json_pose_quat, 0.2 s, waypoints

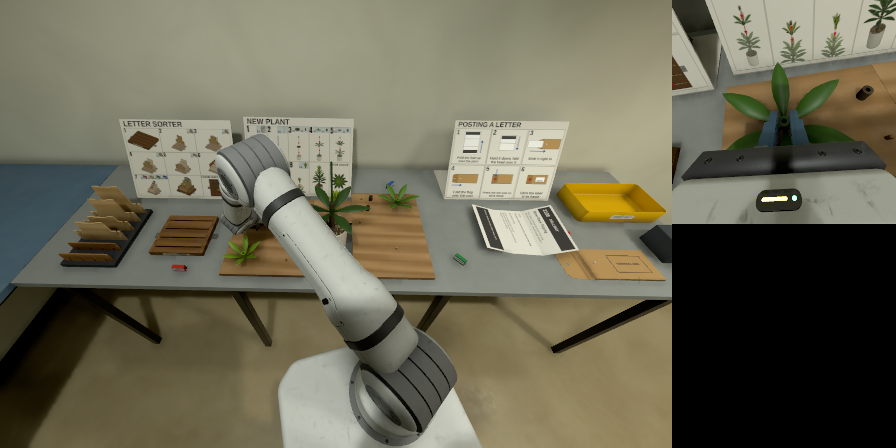R 727 211 26, 71 -27 -64, -36 -93 0, 15. Base. Camera -1 130 739, 63 -17 -75, -26 -97 0
{"arm": {"position": [0.727, 0.211, 0.026], "rotation": [0.076, 0.891, -0.167, 0.415], "gripper": 0.015}, "base": [0.000, 0.000, 0.000]}

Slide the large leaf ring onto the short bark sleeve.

{"arm": {"position": [0.727, 0.211, 0.036], "gripper": 0.000}}
